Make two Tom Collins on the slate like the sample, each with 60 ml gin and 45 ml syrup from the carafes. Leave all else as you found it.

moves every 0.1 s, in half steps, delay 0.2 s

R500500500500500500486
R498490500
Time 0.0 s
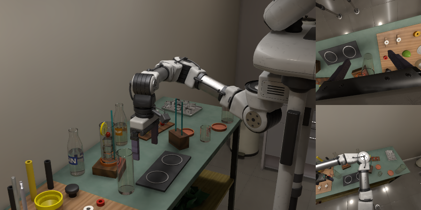C524 R487668531499600500452500412110e521624613

R496476500500500502500
R490450500498500506500
R484424500496500508500
R468402503492500516500
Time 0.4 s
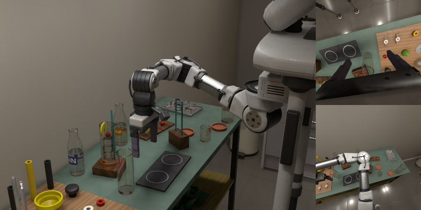C524 R486663531498600500452499412096e522622612

R450386505489500526500e518458498
R430384511487498536500e524460504
R412388516485498546500e524470508
R401396528487498552500e524482516
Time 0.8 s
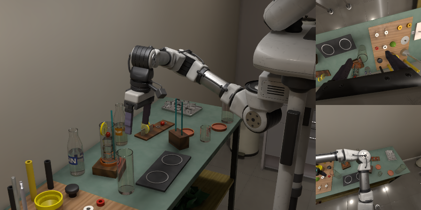C524 R477641532481598493454485412096e525614612

R395400538491498556500e524488518
R397400550497498558500e526492523
R401402556503498560500e526498523
R407400566507498562500e527500527
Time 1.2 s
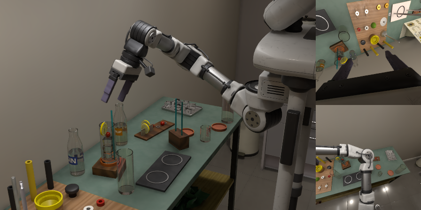C524 R456620539447584486466464413096e530611615

R412400572513496562500e529504529
R422396578519496562500e531506531
R432394583525496563500e533508531
R444394583531496563500e531512531
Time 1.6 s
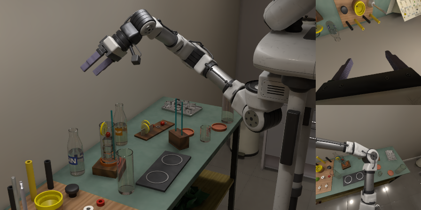C524 R440601551420560489482460410096e534611619

R456398583535494561500e531514531
R468404579539494557500e533516531
R480410578543496553500e533516531
R493418568549496551500e535518531
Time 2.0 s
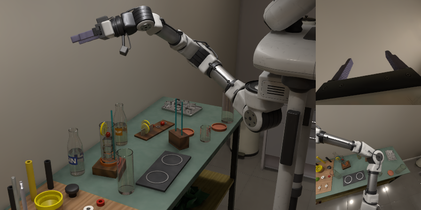C524 R429577570402519495501481402096e542614626

R501428560551496547500e535518529
R509442554553496543500e539518529
R515452548557496539500e541514527
R521464540559496535500e549504525
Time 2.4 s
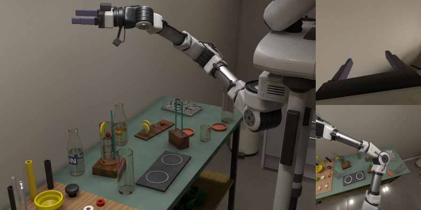C524 R429562583401488493505518402096e549617632

R523476534559496531500e556494521
R525490529561496527500e566482517
R527504525564496523500e572468511
R530520523566494519500e580456504
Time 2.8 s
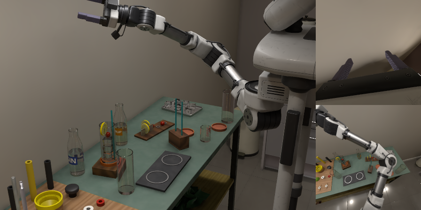C524 R434557590406472481499558419096e560615636

R530532521566494517500
R530546523566494513500
R530562523568494507500e568446481
R531576527568494503500e558460483
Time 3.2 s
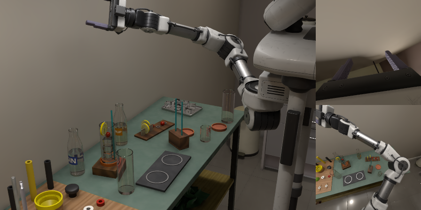C524 R440563595410474465492588453096e576606636

R531590531568494499500e548478491
R533600537566494497500e542492497
R537612543566492491500e538510507
R541620551564492487500e536522513
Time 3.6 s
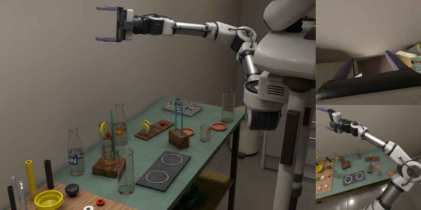C524 R447581601412493453493600499096e587601634

R543624559562492483500e534528515
R547624561558492481500e532534517
R551622563556492479500e530542519
R555620567552492477500e528548521
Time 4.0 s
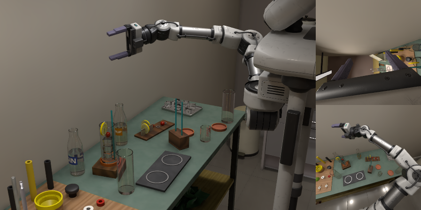C524 R456606612416524451502591542096e594606637

R559618571549492475500e528532511
R563614571545494473500e530520505
R567610571543494473500e530512501
R573606572539494471500e530512501
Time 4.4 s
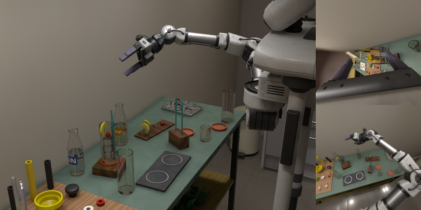C524 R468630627425553461513570570096e600614640

R576604574537492469500e528510499
R580600574535494467500e528502495
R587596572533494467500e528508497
R593592570531494465500e528510497
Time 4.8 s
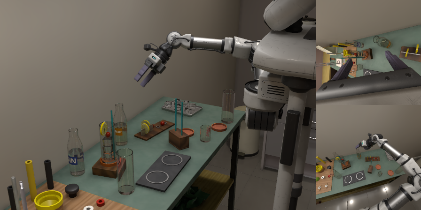C524 R484652642441576474521546586096e606616640

R597590570529494465500e526502495
R599588566527496463500e524498492
R603584562525496461500e524508496
R605586554521496460500e520508496
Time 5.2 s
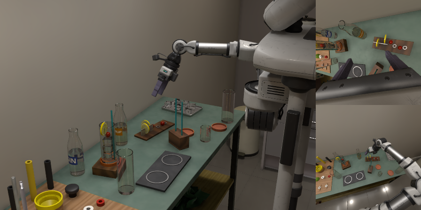C524 R504670656462592490526521594096e612617639

R605590544517494460500e516498494
R590592520511494464500e508498496
R566590493505496470500
R540576479500496478500
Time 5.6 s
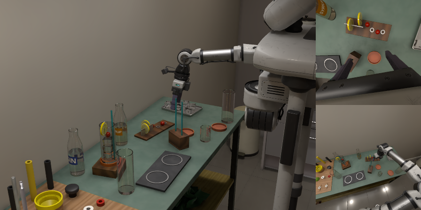C524 R524688665489599500526503597096e616619638

R524552480498496486500
R512528488
R504510494500500498500
hold
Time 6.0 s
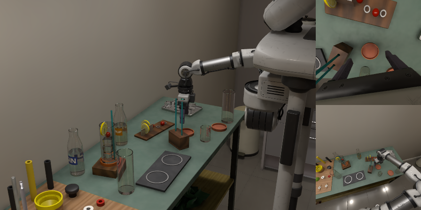C524 R531700661500600500523500597096e615620639

hold
R500502500
R502514502
R506528504
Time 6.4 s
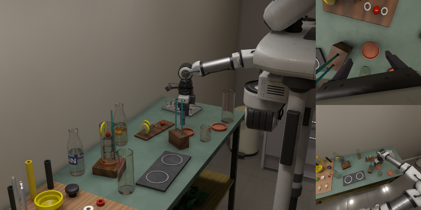C524 R531700661500600500524500597096e615620639

R510548508
R512562508
R508562506
R504550502
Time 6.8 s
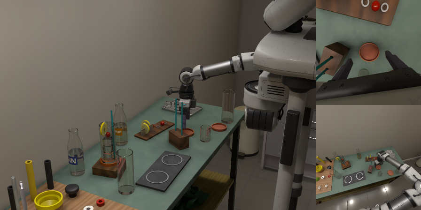C524 R532709662500600500523500597096e616625640

R500534500
R500526500
R500514500
hold
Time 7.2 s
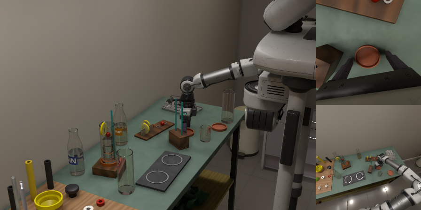C524 R533717662500600500523500597096e615629641

hold
R500500500500500500469
R500500500
hold
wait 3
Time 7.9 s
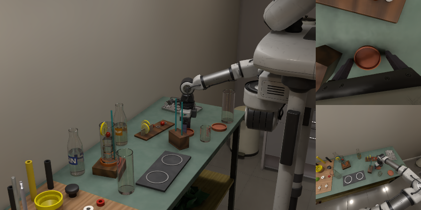C524 R533718662500600500523500597091e615629641

hold
hold
hold
R500500500500500500490
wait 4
R500484500
R498468502
R484450508
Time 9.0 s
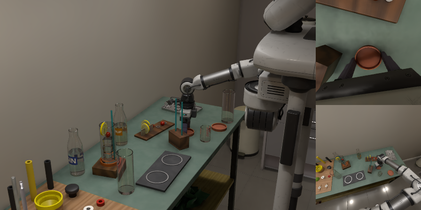C524 R533718662500600500523500597073e615629641

R464440519
R437434533
R421434540
R411438538
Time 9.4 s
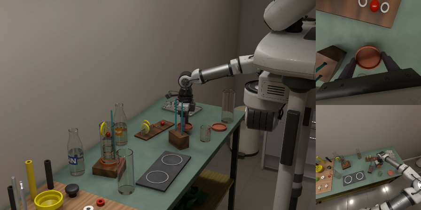C524 R528707665500600500524500597073e610624642

R409440530
R406446504
R407456474
R413474438
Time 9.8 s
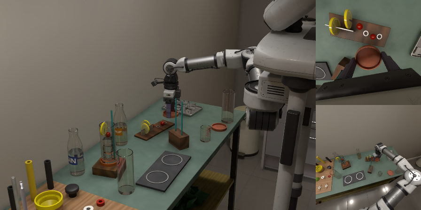C524 R510695672500600500524500597073e592622643

R428488416500500500500
R440496401
R450498395
R460500389
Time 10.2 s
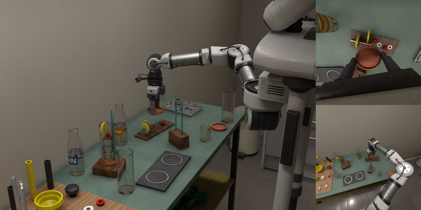C524 R493690659500600500524500597073e580620642

R468502387e470504497
R478500386498498500500e474518501
R486502384e474512499
R494504384
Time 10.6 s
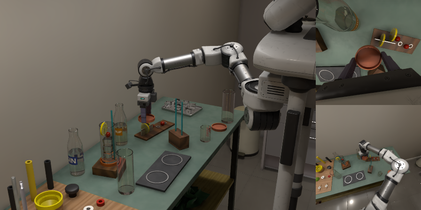C524 R485690637500600501524500597073e574620641

R502506384
R512510384500500498500
R522514386e476520502
R530518389e478532506
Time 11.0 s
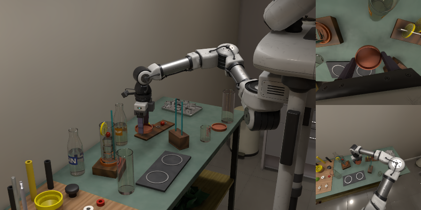C524 R484691613500600500523500597073e568618640

R534522391e476518500
R538522391
R540522393
R538522399
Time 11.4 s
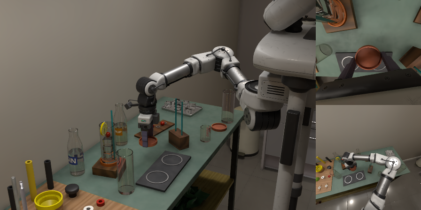C524 R490695590500600501523499597073e563621639

R534520409
R525514431
R517508454
R508504478
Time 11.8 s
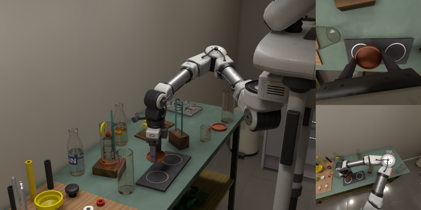C524 R497698572500600501523499597073e556620636

hold
hold
hold
R498514500
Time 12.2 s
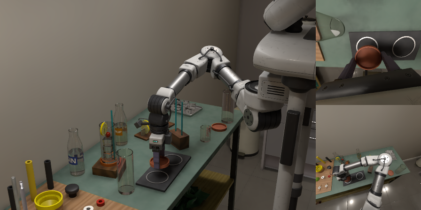C524 R499700566500600500523500597073e553620635

R494530500
R490548500
R488556500
R490550500
R494536500
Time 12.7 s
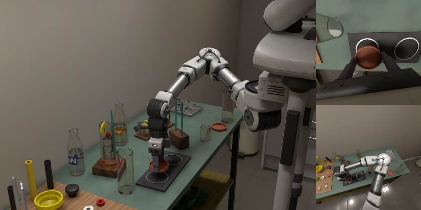C524 R498707566500600500523500597073e549624635

R498526500
R500520500500502500515
R500512500
hold
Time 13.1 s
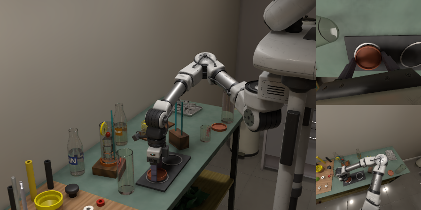C524 R497714566500600500523500597073e547627634

hold
hold
hold
hold
